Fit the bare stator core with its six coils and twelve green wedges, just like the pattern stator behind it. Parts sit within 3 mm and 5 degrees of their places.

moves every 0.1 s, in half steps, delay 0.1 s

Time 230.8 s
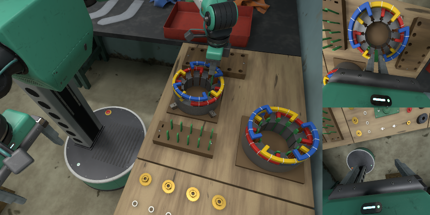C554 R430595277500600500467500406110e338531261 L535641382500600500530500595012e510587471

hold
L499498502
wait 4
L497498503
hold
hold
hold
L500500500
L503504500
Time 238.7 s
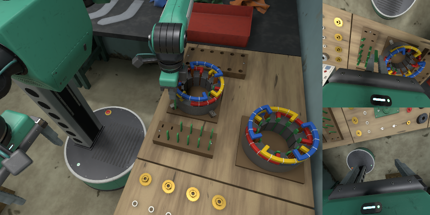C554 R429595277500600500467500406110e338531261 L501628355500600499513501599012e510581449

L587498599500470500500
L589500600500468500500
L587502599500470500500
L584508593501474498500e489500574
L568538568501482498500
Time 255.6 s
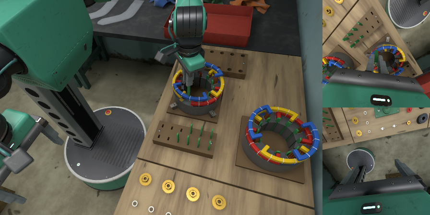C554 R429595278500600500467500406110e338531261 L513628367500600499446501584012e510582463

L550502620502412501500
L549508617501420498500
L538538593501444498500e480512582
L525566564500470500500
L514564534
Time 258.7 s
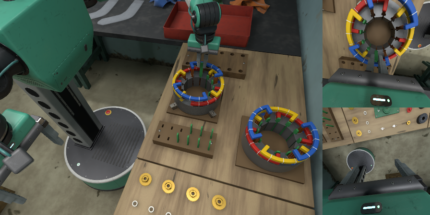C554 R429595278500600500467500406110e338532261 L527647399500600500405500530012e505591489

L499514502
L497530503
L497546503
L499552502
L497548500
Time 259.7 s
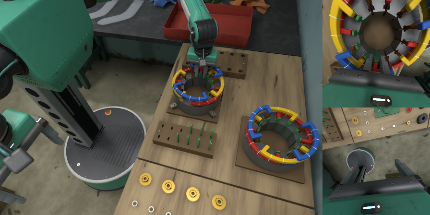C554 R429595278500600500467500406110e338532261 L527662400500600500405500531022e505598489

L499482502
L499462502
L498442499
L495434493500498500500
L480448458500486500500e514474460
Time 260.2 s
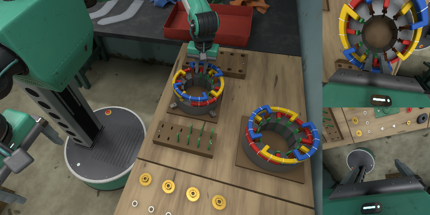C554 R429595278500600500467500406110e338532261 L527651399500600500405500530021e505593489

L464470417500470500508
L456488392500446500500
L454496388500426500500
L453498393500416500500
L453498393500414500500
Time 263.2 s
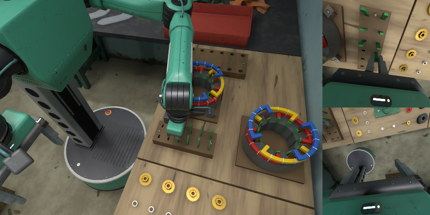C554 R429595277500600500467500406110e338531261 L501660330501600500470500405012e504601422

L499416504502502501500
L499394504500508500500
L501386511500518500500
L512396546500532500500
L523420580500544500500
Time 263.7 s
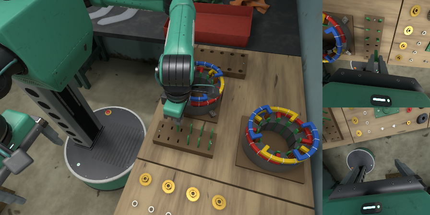C554 R429595277500600500467500406110e338531261 L502634333501600500458500409012e506587426

L531454608499552502500
L536480621500554500500
L538496628502554501500
L538500625502554501500
L538502625500554500500
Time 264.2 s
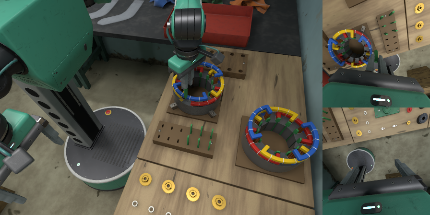C554 R429595278500600500467500406110e338531261 L511628364500600499420500440012e511585456

L535502626500554500500
L536504627500550500500
L533510622502542501500
L521540592502528501500e479514583
L506566559500514500500e483526553
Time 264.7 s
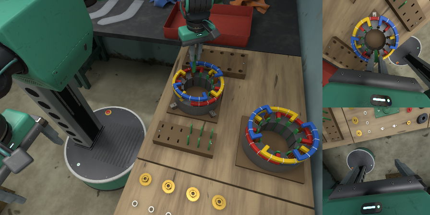C554 R429595278500600500467500406110e338531261 L520632394500600499403499476012e506588485

L499566533
L497544516
L497524507
hold
hold
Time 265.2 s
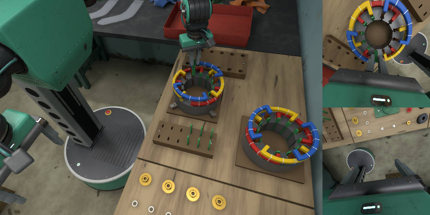C554 R429595278500600500467500406110e338531261 L520642398500600499402500478012e505593490

L499498502
hold
L498502506
L497504510
L497506510
L497506510
L498508506
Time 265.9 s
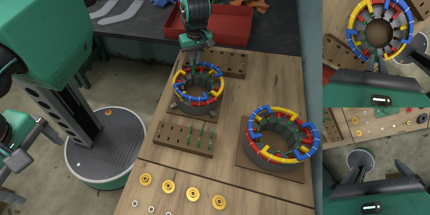C554 R429595278500600500467500406110e338531261 L519644400500600500402500478012e504594492

L499508504
L499506502
hold
L498500499
L500500497
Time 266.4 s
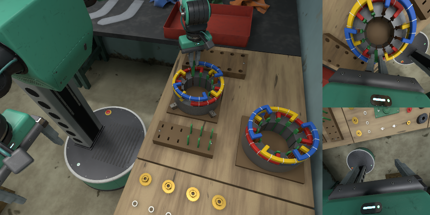C554 R429595278500600500467500406110e338531261 L519645400500600500402500478012e504594492

L498504499
L499506502
L499508502
L497508503
L497506503
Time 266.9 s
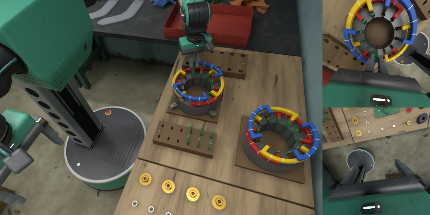C554 R429595278500600500467500406110e338531261 L519647400500600500402500478012e504595491

hold
hold
hold
L499514502
L499532502
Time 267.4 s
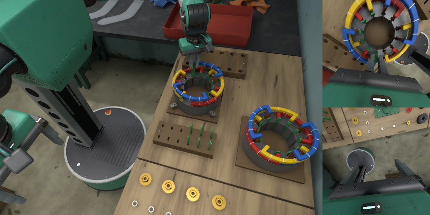C554 R429595278500600500467500406110e338531261 L519649400500600500402500478012e504596492

L499548502
L498554499
L498546499
L497534500
L499518502
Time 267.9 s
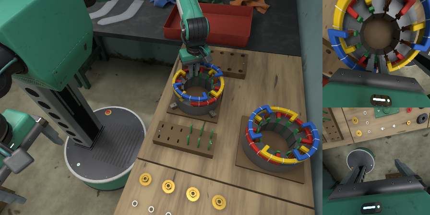C554 R429595278500600500467500406110e338531261 L519661400500600500402500478012e503602491

L499506502500500500510
L499500502500500500509
hold
hold
L499496502
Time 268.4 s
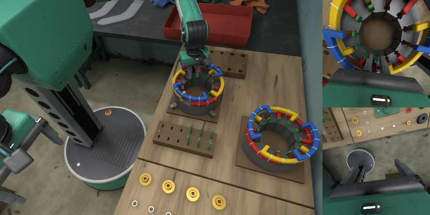C554 R429595278500600500467500406110e338531261 L519662400500600500402500478021e503602491

L499480502
L499462502
L499442502
L498434493500498500500
L491448454500488500500e519476454
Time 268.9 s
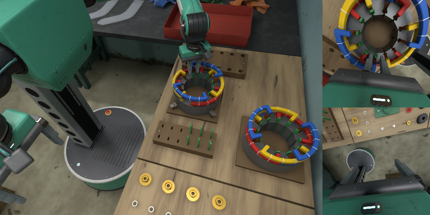C554 R429595278500600500467500406110e338531261 L519651399500600500403500478021e504598491

L486470412500474500508e529484413
L484486387502454501500
L483494381500436500500
L481498380500430500500
L482498382500430500500
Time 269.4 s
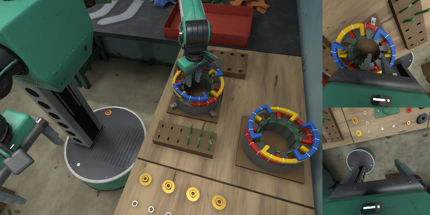C554 R429595277500600500467500406110e338531261 L516648371499600500422500438029e510596463

L481498384500430500500
L482502385500432497500
L485514398500444497500
L487526417498458499500
L492532450498476499500
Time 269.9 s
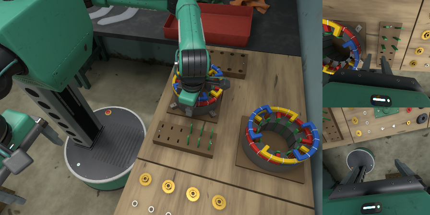C554 R429595277500600500467500406110e338531261 L512650342500600501465500406029e508598435

L496532479498490499500
L499518494
hold
L499498502
hold
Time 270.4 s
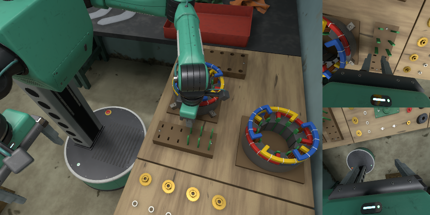C554 R429595278500600500467500406110e338531261 L511655339500600500470500405029e507601432

L500502503
L507516501
L514532498
L510540498499500502500
L504538501
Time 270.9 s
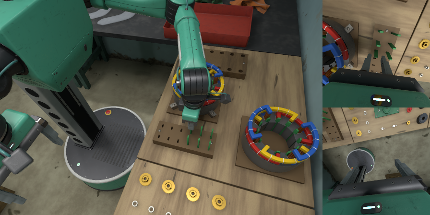C554 R429595277500600500467500406110e338531261 L513660338500600500469500405029e506602431

L500522503
L499508502500500500479
L499498502
hold
hold
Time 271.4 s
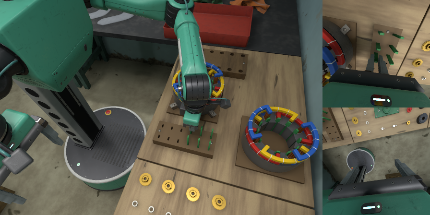C554 R429595277500600500467500406110e338531261 L514664338499600500470500405012e506605431

L500494503
L500478503500500500495
L497458503
L497436503
L497416503
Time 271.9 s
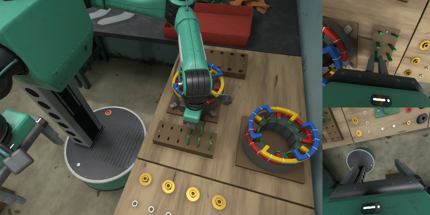C554 R429595277500600500467500406110e338531261 L514659338499600500470500405012e506603431

L499394504500504500500
L500384513500512500500
L502394545500522500500
L503418582500528500500
L506452613500530500500
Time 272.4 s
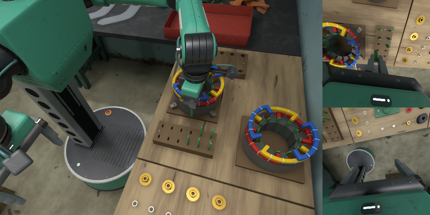C554 R429595277500600500467500406110e338531261 L514632344500600500459500409012e508590434

L505482627500532500500
L506496633500532500500
L505500630502532501500
L506504633502530501500
L504514626502528501500
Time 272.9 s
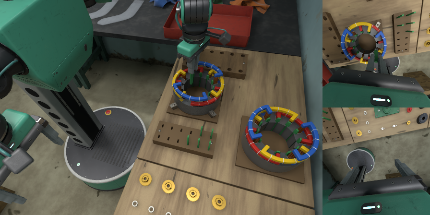C554 R429595277500600500467500406110e338531261 L516628380500600499433500426012e510589472

L495544596502518501500
L488568560500508500500
L488568531500504500500
L490548515
L492524507
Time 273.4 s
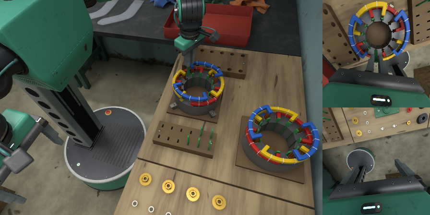C554 R429595278500600500467500406110e338531261 L514641395500600500426500433012e505596487

hold
hold
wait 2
L497500503
L495504506
L491506508
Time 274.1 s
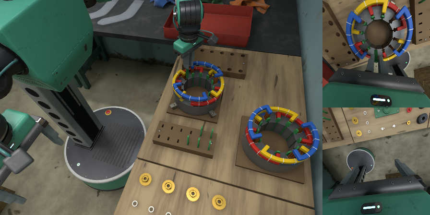C554 R429595278500600500467500406110e338531261 L513643396500600500426500433012e505597488

L491508508
L495508506
L497510503
L499506502
L499504502
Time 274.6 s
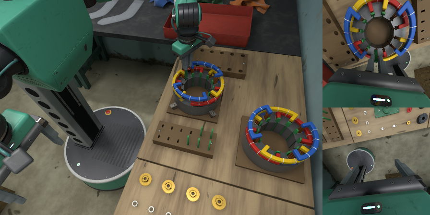C554 R429595278500600500467500406110e338531261 L512645397500600500426500433012e505598489

L500500500
L501500498
L501502498
L499506502
L499508502
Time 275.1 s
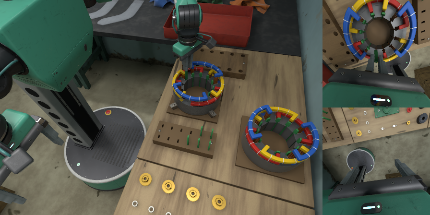C554 R429595278500600500467500406110e338531261 L512646396500600500426500433012e505599488

L497508503
L497504503
hold
hold
L499516502
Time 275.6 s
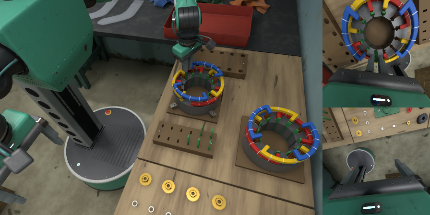C554 R429595278500600500467500406110e338531261 L512648396500600500426500433012e505599489

L500534500
L500548500
L499554502
L499548502
L499534502
